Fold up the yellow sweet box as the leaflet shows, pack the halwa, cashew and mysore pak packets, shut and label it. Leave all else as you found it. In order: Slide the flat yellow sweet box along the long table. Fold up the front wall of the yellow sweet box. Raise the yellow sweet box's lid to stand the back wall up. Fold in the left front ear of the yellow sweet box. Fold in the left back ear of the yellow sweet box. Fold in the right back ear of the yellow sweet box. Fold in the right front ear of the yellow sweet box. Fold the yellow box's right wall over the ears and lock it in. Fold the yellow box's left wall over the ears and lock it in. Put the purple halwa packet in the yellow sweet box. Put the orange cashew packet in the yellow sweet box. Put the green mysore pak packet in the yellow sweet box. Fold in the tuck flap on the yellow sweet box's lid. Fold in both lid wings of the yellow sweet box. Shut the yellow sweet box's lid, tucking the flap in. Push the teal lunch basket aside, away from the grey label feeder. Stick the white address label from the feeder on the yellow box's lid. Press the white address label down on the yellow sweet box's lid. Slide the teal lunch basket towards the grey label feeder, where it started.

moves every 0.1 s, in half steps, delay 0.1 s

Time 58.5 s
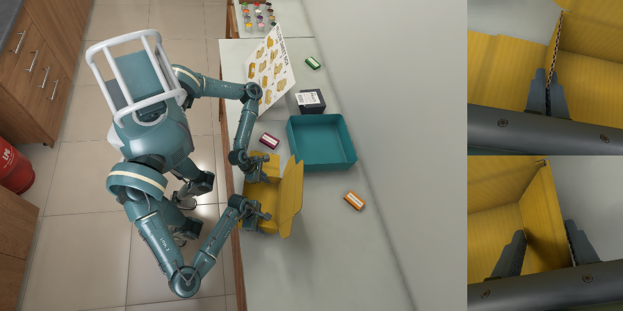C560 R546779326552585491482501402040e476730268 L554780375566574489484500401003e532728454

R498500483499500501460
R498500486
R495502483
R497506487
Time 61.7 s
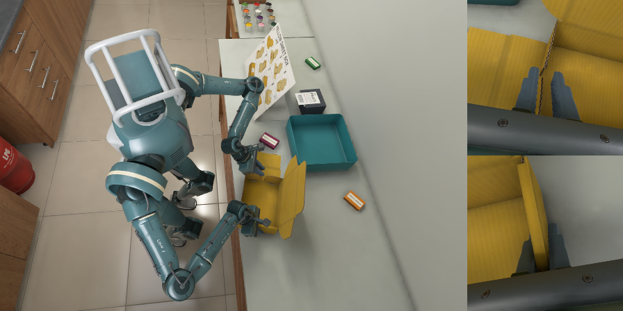C560 R546782322551585492483501401009e473731266 L546762379563577487483497402018e533721461

R503514497 L524500557482510534500
R502508496 L522500555484510536500
R501506486497502497500 L522498555482510534500
R497506476 L519498555482510534500
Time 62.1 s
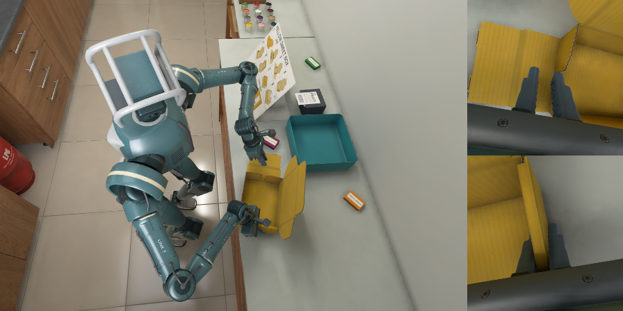C560 R545782322551586492482501402009e473730266 L550761390540587473479480404018e524718483

R496506469504500496500 L515510553484510533500
R496504469510500494500 L510524550484510533500
R496504469513500494500 L507532547482510534500
R495504473516498494500 L504536547482510534500
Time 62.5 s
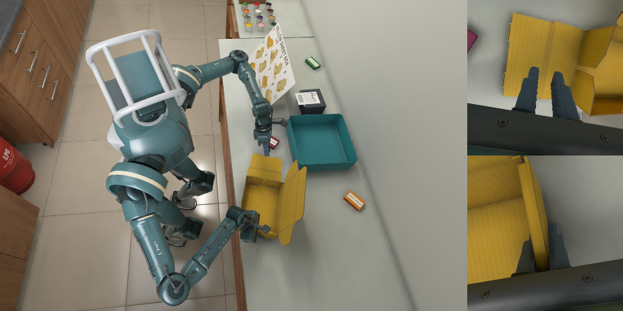C560 R545781316552585495481506402009e466728262 L553764402516590459479463409018e515718495

R497504481516498494500 L503542546482510534500
R499504493514500495500 L499542541484508533500
R501504499 L498528525489506521500
R501504499503498497500
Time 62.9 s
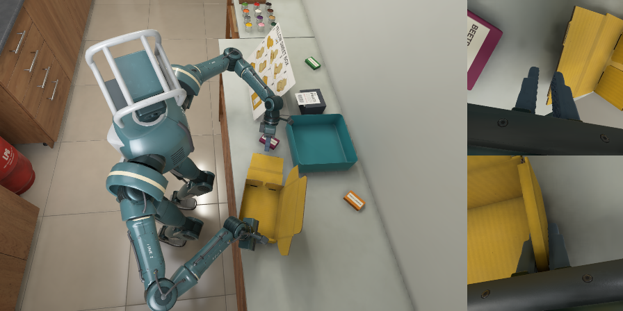C560 R544781313553584504481517403009e461726259 L553772411492585448485447416018e510721498

hold
hold
hold
hold
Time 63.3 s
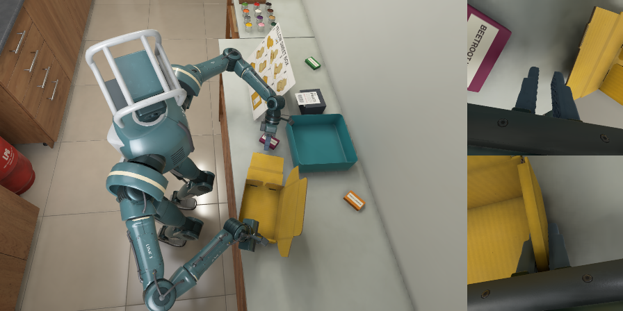C560 R544781313553584505482517403009e461726259 L553772411491584447485446417018e510721498

hold
L497502500
hold
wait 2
R501504501500500497490 L505528482503500500483
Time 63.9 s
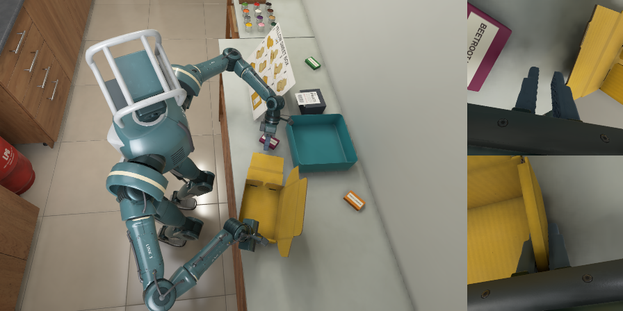C560 R544781313553584505482517403009e461726259 L553773411491585447485447417018e510721498

L509554465e524518470
L504552453489500502500
L496532450471500504500
L491514444463500506500
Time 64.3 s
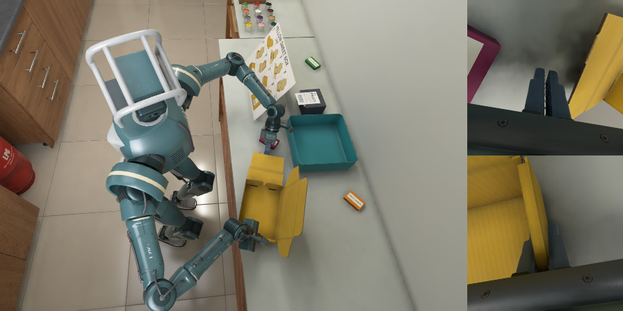C560 R544781313553584505482517403009e461726259 L554781404489582443485442420000e513727494

R501504501499498496500 L489500440466500506500
R501506501490500498500 L490488447473500505500
R501508501482500500500 L493480456479500503500
R503508503477500501500 L494476463483500502500
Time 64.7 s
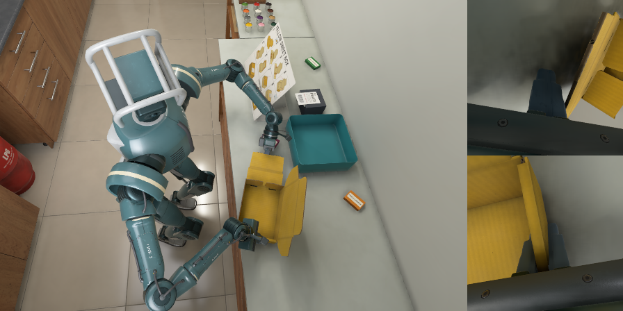C560 R544781313553585501482513403009e463726260 L551781392486566426488425435000e513733491

R503510503479498500500 L494476463484500503500
R503508503486498499500 L491474457483500505500
L493476453483500502500
R501508501 L490484450490500501500
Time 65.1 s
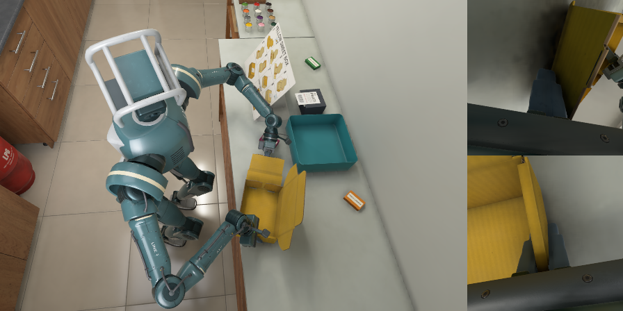C560 R544782313551586492482501402009e467727262 L550775384485556418490417445000e513736488

R501508501497500497500 L492494451496500501500e518504476
L494496463
L497496476
L498496486
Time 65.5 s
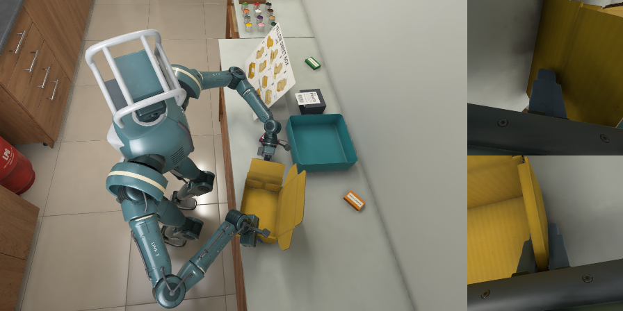C560 R544782313551586491482501402009e467728262 L548773375485553416491415448000e516736484

hold
L500502500
hold
L501502501500500500540
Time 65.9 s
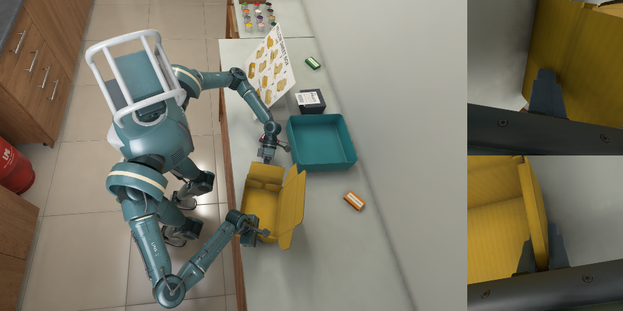C560 R544782313551586492482501402009e467728262 L548773374485553416491415448000e517736484

R502508509 L501502507500500500540
R503508519 L503498513500500500540
R504510523 L503478513503500500540
R504510523 L502464509507500499536
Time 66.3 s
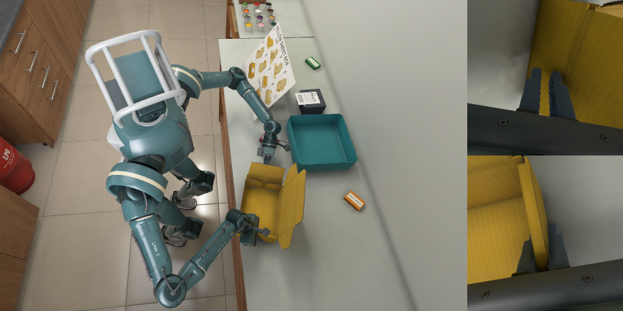C560 R544782315551586492482501402009e469729263 L548773376485553417491415448021e516735485

R504510520 L500466497517500493500
R504508523e519506512 L499482487526500487500
R504508523 L500494482532498485500
R504508523 L503502482535496479500
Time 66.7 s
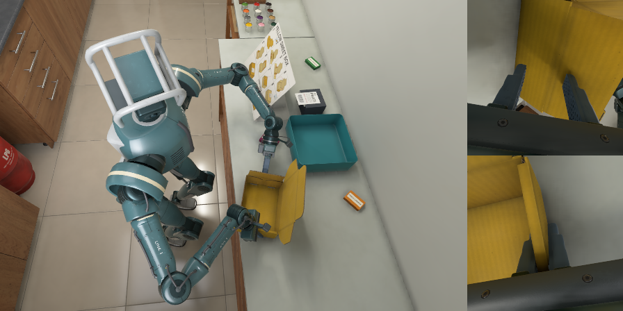C560 R545782319551586492482501402009e472729265 L549767376489566426486425435052e521727483

R504508526 L504510483536496474500
R505508530 L505516488534496472500
R505508530 L506524498533492471500
R505508530 L510526505534490469500
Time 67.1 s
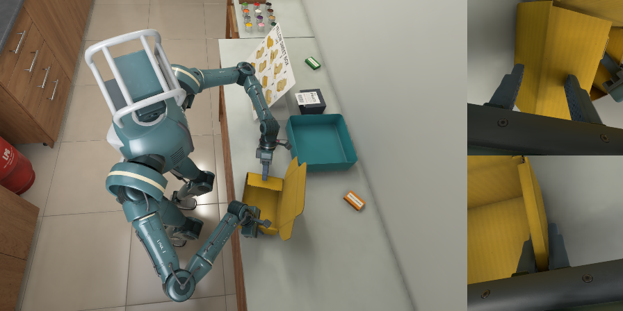C560 R546782323551586491482501402009e475730267 L549769373505583445476447419053e527721476

R505508527 L514528509533490468500
R504508526 L515526511532488469500e521486460
R503508524 L515528514532486469500
R503508524 L516528515532486469500
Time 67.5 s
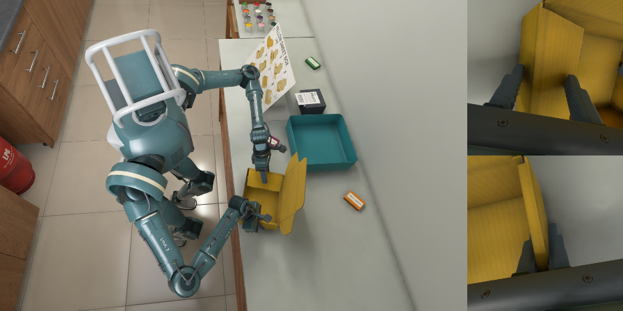C560 R547782327551586491482501402009e478732270 L552773375529590466474474407053e531719468

R506508524 L517532517530484468500
R506508522 L515532516527484470500
R503508516 L509522510517488483500
hold
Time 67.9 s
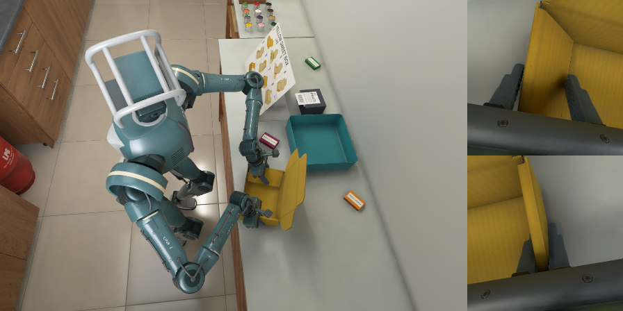C560 R547782331551586491482501402009e480733272 L555779379551585489481498402053e534721459

L501506501503500500500
hold
hold
L501502504499500501490
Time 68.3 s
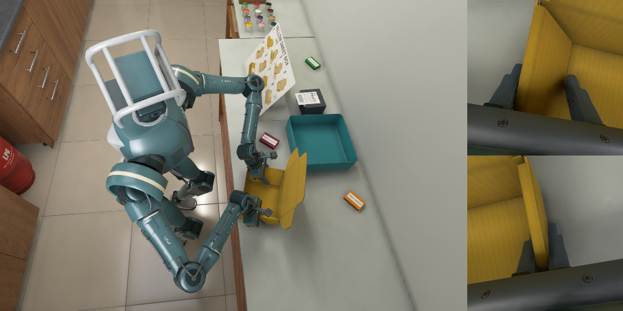C560 R547782331551586491482501402009e481733272 L555780379552585491482500402053e534721458

L504502510499500501490
L505502514500500500460
L503502513500500500490
L505502514501498501460
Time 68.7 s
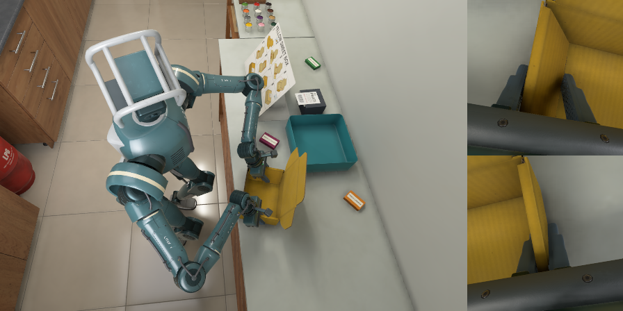C560 R547782332551586492482501402009e481733272 L556780381552585490482500402034e533721461

L503502513501500501490
L505500509501500499470
hold
hold
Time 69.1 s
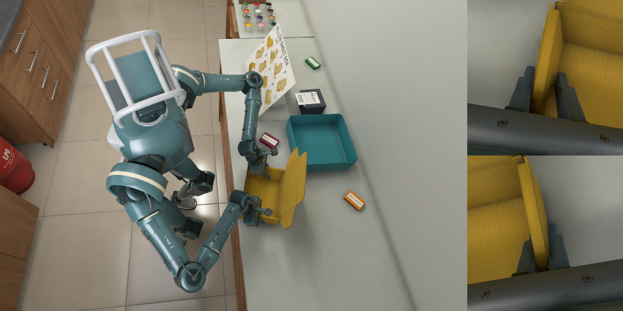C560 R548782332551586492482501402009e481733272 L556780383552585489482499402025e533721463

R500508500 L501502501
hold
hold
hold
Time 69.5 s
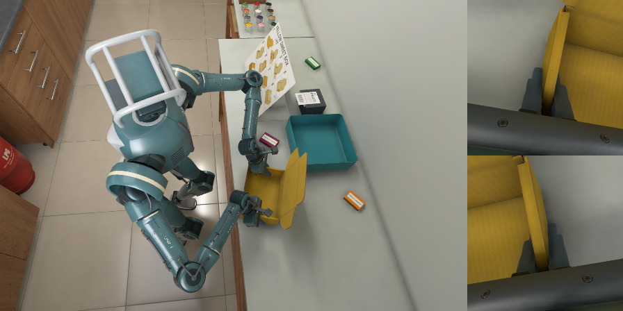C560 R547782331551586491482501402009e480733272 L556779384552585491482500402009e533720463

R501508504497498497521 L498512491500500500497
L498518491
L498526491
L499532493e501510489
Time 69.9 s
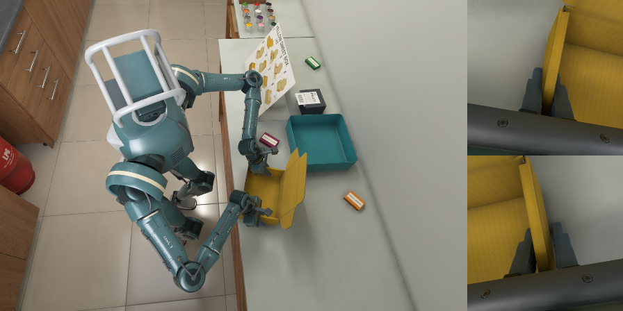C560 R548781331551585491482500402029e481733272 L556779384552585490482500402009e533721463

R500502503 L499540493
R500496503 L499546493501500501508
R501490501 L498544494500500503508
R503484500 L499526496
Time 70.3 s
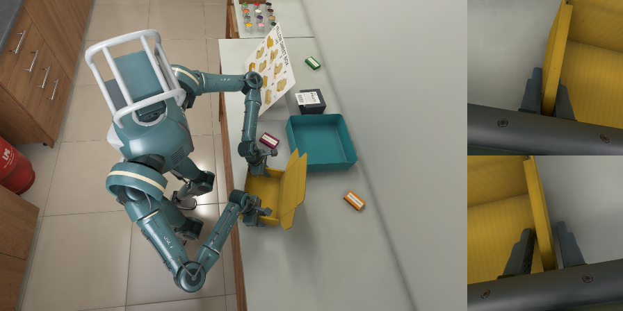C560 R547780331552585491482500402030e481733272 L556782383551585491482500402010e533721462

R503488503e504490499
Re504490499
R503500500
hold
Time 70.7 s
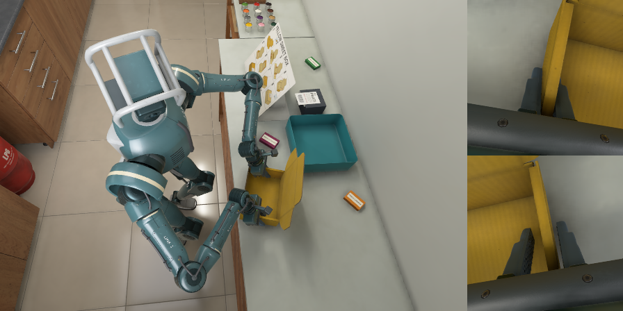C560 R547779332552585491482500402030e481731272 L556782383551585491482500402010e533721462

hold
hold
R503504500
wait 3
L500526497
L501530499
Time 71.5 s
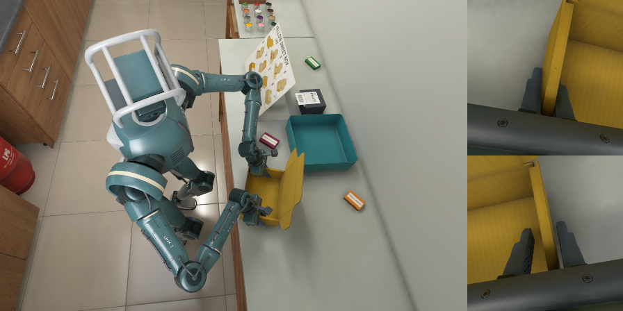C560 R547779332552585491482500402030e481732272 L556782383551585491482500402010e533721462

L501532499
L501536499
hold
L501534499
